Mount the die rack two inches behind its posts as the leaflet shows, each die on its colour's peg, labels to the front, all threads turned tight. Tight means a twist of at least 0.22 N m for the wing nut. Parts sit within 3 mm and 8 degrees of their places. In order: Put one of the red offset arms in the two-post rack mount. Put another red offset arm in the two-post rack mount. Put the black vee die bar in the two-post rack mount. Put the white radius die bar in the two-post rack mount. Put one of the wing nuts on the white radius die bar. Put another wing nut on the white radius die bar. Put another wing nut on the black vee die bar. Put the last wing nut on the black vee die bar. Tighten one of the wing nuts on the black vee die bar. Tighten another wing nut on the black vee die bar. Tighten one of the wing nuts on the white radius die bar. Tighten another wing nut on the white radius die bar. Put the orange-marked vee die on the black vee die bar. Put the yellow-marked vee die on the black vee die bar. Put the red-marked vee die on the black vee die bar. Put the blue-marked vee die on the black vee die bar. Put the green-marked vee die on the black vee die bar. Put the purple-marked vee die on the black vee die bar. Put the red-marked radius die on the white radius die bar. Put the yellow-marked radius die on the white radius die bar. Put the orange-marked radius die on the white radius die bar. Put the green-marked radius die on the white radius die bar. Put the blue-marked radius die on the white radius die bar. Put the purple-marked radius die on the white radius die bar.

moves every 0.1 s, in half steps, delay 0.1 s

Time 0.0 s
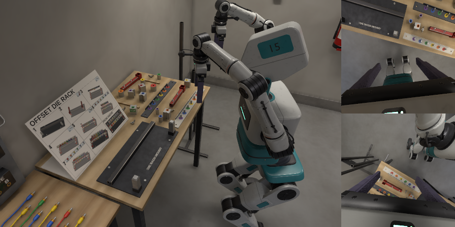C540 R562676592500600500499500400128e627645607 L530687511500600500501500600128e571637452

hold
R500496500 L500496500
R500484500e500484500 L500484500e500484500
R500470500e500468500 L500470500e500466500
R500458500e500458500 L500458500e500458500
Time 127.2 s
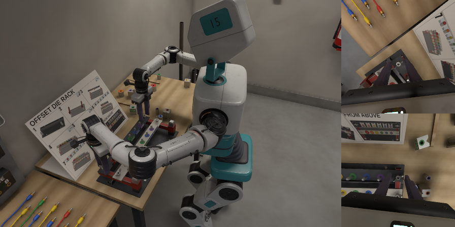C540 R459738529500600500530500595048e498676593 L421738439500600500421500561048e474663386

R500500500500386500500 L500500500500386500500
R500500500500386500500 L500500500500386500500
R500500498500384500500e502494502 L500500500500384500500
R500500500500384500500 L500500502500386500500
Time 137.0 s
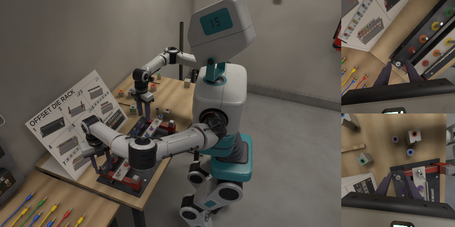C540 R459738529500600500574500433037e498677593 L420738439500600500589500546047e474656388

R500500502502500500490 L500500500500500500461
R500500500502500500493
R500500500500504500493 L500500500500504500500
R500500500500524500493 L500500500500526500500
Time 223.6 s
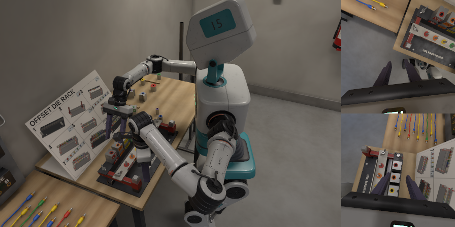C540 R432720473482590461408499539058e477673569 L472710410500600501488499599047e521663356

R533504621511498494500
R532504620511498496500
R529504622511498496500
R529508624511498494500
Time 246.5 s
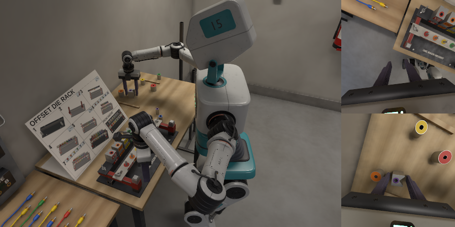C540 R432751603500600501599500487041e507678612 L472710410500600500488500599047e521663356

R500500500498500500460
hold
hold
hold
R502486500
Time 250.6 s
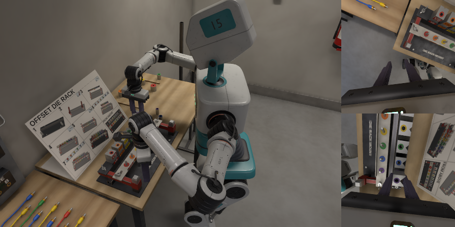C540 R453727513500600500409500541035e482669582 L472710410500600500488500599047e521663356

R500518500
R500522500
R500526500
R500522500
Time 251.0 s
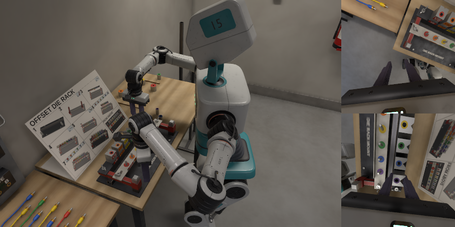C540 R453732513500600500409500541035e482671583 L472710410500600500488500599047e521663356

R500516500
hold
hold
hold
R500500500500500500512
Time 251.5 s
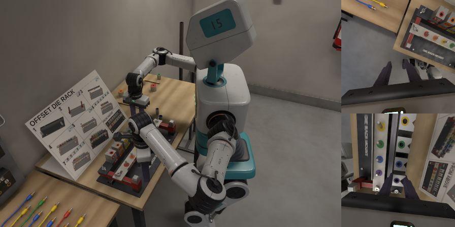C540 R453735513500600499409500541035e482673583 L472710410500600500488500599047e521663356

hold
hold
hold
hold
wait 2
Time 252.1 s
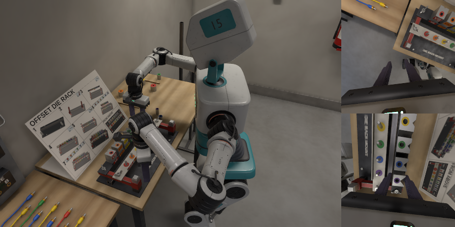C540 R453735513500600500409500541047e482673583 L472710410500600500488500599047e521663356

hold
R500488500
R500472500
R502454502
R501444506500498500513
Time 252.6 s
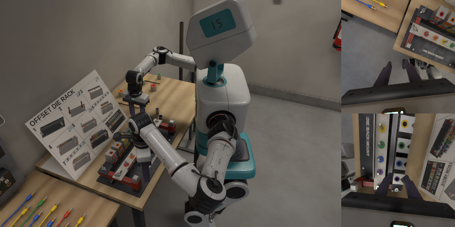C540 R453729514500600500409500541047e482670583 L472710410500600500488500599047e521663356

R502460525498496500500
R507484546498494500500
R510502575496490499500
R513514597494486499500
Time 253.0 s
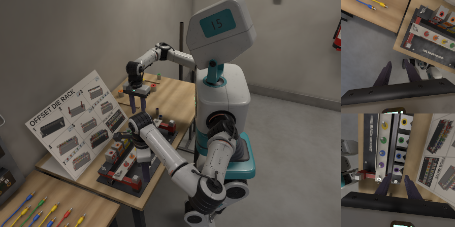C540 R455724524500600498407501536060e488669592 L472710409500600501488499599047e521663356

R513518609492486499500
R514518616492484499500
R516518618494484499500
R516518618494484501500
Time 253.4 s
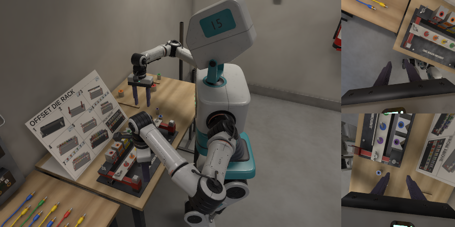C540 R458728549501600491403503525060e505674611 L472710410500600501488499599047e521663356

R516518618494484501500
R516518618494484499500e582506543
R514518618494484499500e579502537
R516518618494484501500e573502528
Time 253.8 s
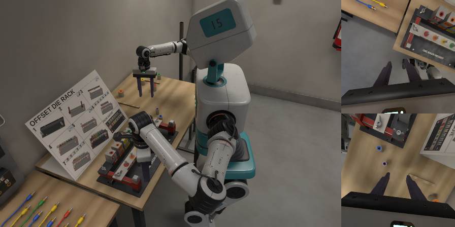C540 R461732576502599485401503512060e525676622 L472710410500600501488499599047e521663356

R516518618494482501500
R514518618493482503500
R514518618493484503500
R514518616494484501500
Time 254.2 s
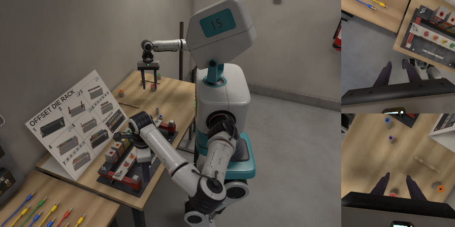C540 R464736602502598479400502499060e537677625 L472710410500600501488499599047e521663356

R514516605496486501500
R512514591497488504500
R508510564498490502500
R504506537
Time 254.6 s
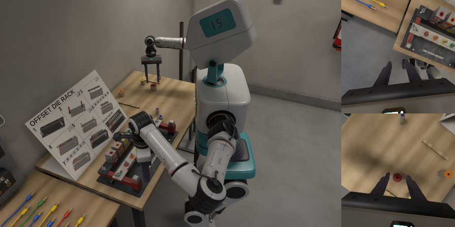C540 R467739622503597475401500490060e539678626 L472710410500600500488500599047e521663356

R499502516500498500500
hold
hold
R500500500502500500500
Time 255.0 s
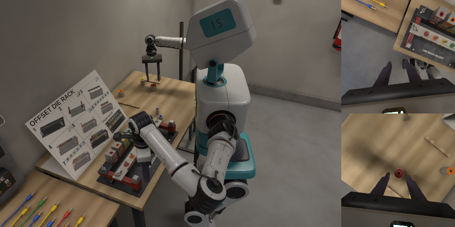C540 R467739624503597475401500489060e539678626 L472710410500600500488500599047e521663356

R500500500
hold
hold
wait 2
R499510496
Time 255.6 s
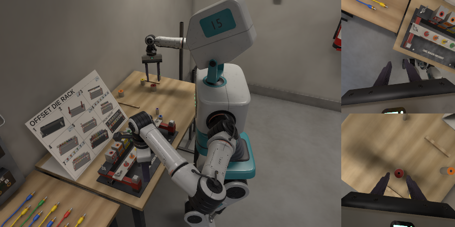C540 R467739624503597475401500489060e539678626 L472710410500600500488500599047e521663356

R495524491
R496540487
R500548486
R502540490
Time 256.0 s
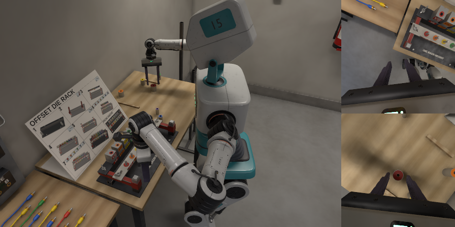C540 R466746622503597475401500489060e538679626 L472710410500600500488500599047e521663356

R501526494
R501514496
hold
hold
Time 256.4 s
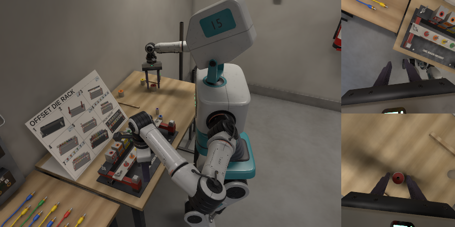C540 R467751620503597475401500489060e539680626 L472710410500600500488500599047e521663356

R500500500500500500460
R498500500500500500460
R498500500500500500460
hold
R500498500500500500460
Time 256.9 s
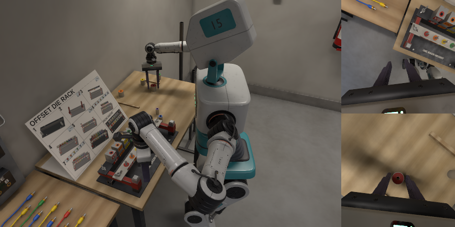C540 R466751620503597475401500489039e539680626 L472710410500600500488500599047e521663356

R500498500500500500490
R500498500500500500490
R500498500500500500490
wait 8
R500484500
R500470500
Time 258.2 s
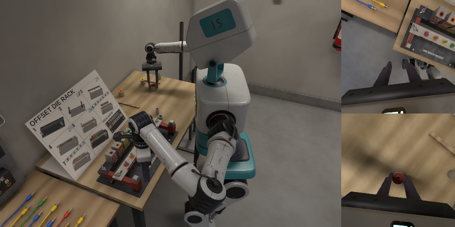C540 R466750621503597475401500489039e539680626 L472710410500600500488500599047e521663356

R499464496
R498466486
R496466463500504500500
R492464438500506500500
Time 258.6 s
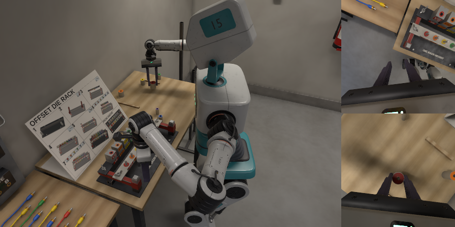C540 R466744618503597475401500490039e539679626 L472710410500600500488500599047e521663356

R489460413500508500500
R488454395500510500500e488488498 Le500502500
R485450388498510500500
R486448386498510500500
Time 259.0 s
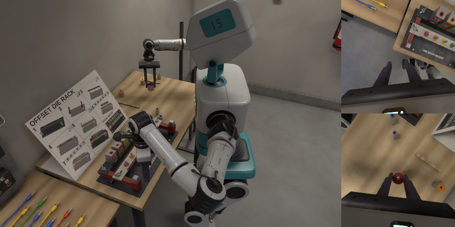C540 R463733595501597476400500497039e536677625 L472710410500600500488500599047e521663356

R486450386498512500500
R486450386498512500500
R486454384498510500500
R486458384500510502500
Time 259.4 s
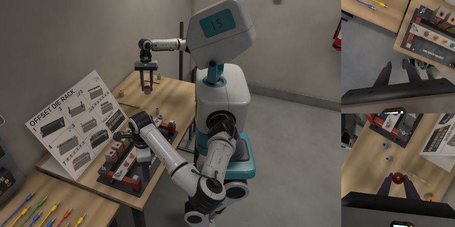C540 R460723569499597476400500506039e524675622 L472710410500600500488500599047e521663356

R486462382500510502500e432482469
R487464380498512500500e425478460
R487470380498512500500e423478451
R487474380498510500500e424474443
